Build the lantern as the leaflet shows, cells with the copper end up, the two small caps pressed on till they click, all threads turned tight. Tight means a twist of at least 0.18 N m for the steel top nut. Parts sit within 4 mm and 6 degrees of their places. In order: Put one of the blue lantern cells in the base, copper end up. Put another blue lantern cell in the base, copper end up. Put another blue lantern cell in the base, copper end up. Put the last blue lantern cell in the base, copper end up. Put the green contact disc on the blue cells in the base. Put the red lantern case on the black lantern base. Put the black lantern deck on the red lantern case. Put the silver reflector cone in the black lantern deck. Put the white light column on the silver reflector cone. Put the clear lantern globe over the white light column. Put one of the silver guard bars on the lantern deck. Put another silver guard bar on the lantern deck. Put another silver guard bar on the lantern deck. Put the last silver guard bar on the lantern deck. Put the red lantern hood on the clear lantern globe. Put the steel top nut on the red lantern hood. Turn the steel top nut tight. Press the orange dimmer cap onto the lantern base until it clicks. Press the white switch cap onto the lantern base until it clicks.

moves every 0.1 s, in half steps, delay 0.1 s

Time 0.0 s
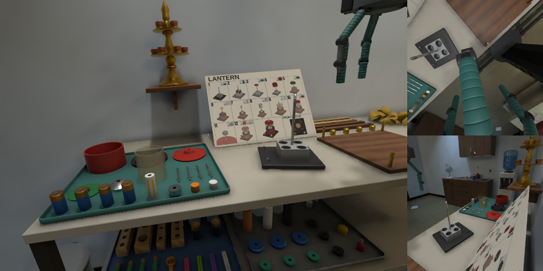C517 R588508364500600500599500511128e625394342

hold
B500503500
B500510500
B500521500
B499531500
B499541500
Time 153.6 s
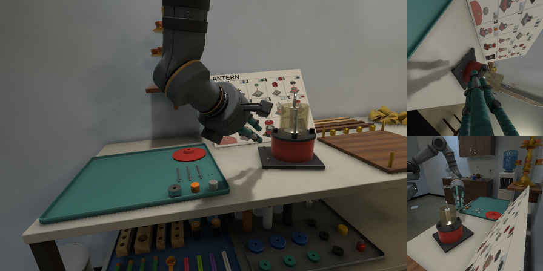C517 R528541384553560559467450580022e506442322

R456514506465486512500
R456514506466486514500
R456512506468486513500
R457512508469486515500
R455514509469484515500
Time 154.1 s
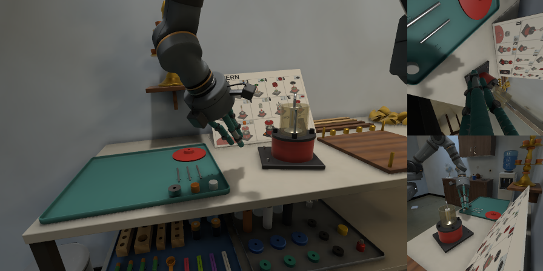C517 R514545385537583542459474588022e510435328

R456514506469484515500
R456512506468484517500
R456512506469482519500
R456512506472482519500
R457512505472482519500
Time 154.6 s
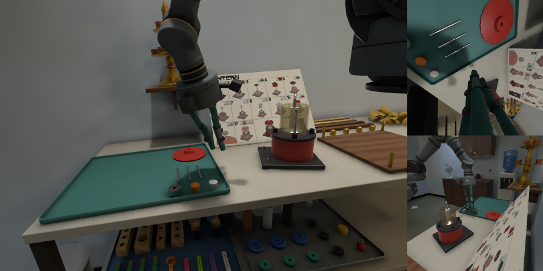C517 R503548387521595524449490585022e513433340

R456512504472482519500
R457514505472482519500
R463522504477486519500
R474532501481490515500
R486534498489494508500
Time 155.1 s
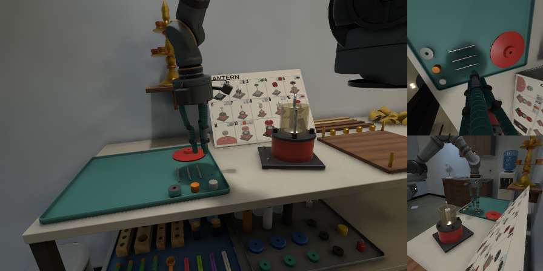C517 R492552389503600504437499578022e515437352

R495530496495496503500
R499518498
hold
hold
hold
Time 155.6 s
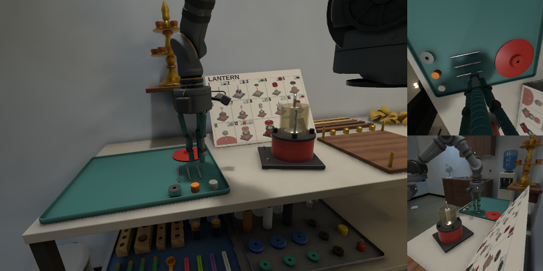C517 R491557389500600500435500576022e515440355

R500510497500502500500
R500520497500504500500
R500528497498504501500
R500532500
R500528500500502500500
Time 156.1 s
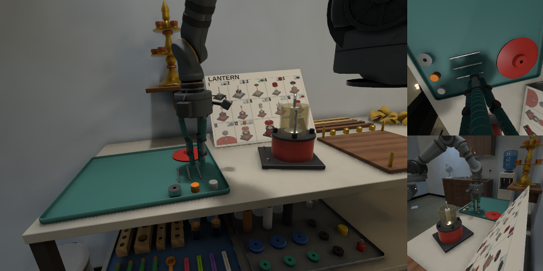C517 R491561388500600500437500577022e513443357

R500520500
hold
R500502500
R500502500500500500486
hold
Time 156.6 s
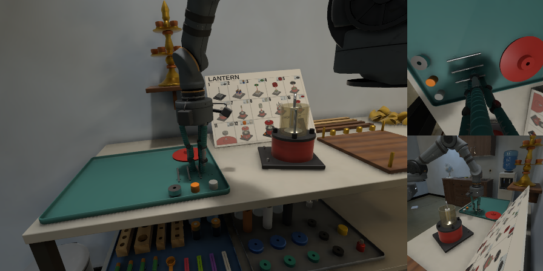C517 R491565388500600500437500578021e513445357

hold
hold
hold
hold
R500500500500500500495
hold
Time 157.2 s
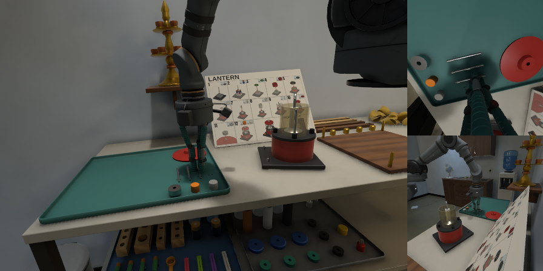C517 R491565388500600500437500578012e513445357

hold
hold
hold
R500488500
R502474499
R506464501500504497500
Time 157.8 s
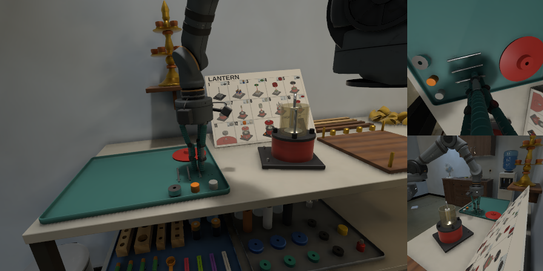C517 R491562388500600500437500578012e513443356

R511460502501508492500
R518468505501514484500
R523480506502522479500
R527486508504526475500
R530484508508526473500
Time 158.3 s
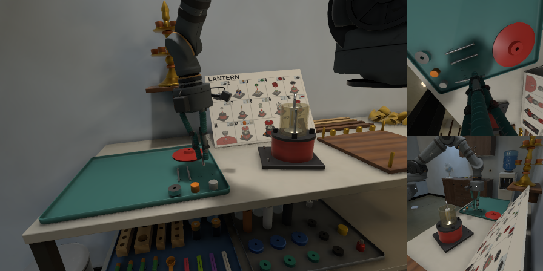C517 R496555389514599501451506587011e512441354

R532484507511526473500
R532484507511526473500
R532484507511524473500
R532484507512524475500
R532482507514524475500
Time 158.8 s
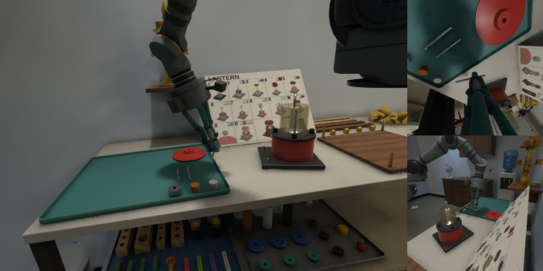C517 R505550392538592504475506597011e508445353

R531482505514524475500
R529484507516524474500
R530484508516524474500
R530482508516522474500
R532482507519520475500
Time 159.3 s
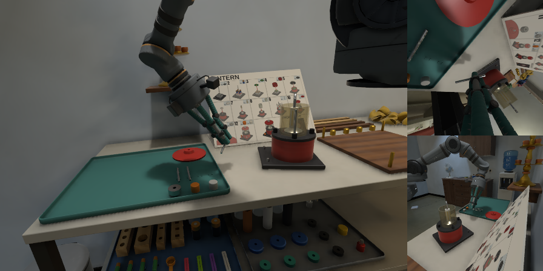C517 R513545393559580506497495600011e503452354

R532482507520520476500
R530482508522518475500
R532482507522518475500
R532482507522518475500
R530482508523518474500
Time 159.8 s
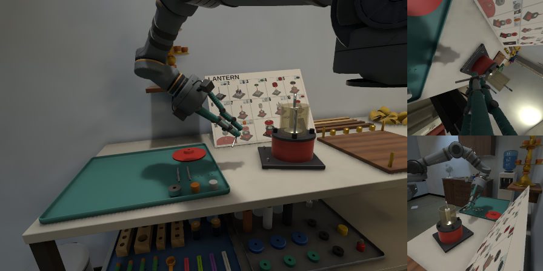C517 R521540395577564508512474596011e500459356

R529482507524516476500
R529482507524514476500
R532480507524512476500
R530482508526512474500
R529482507527510476500
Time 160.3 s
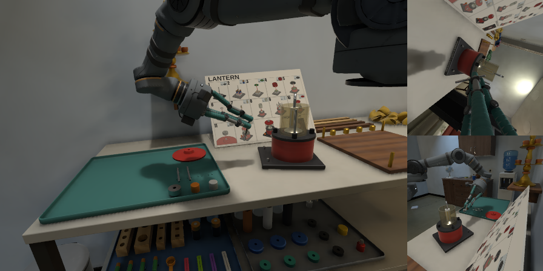C517 R530534398591540510515446583011e498468358

R529480507527510476500
R529480507527510476500
R530482508527508476500
R529482507529506475500
R529480507529504475500
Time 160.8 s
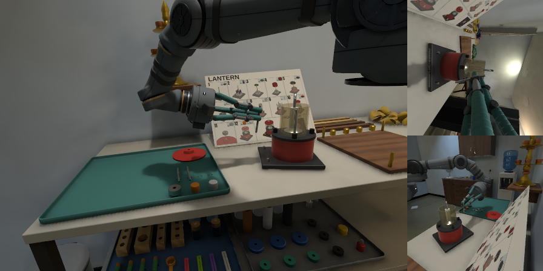C517 R537529399598519510508426567011e498477361

R529480507527502476500
R535486508525502480500
R539494507520502483500
R538502505512502489500
R531506503
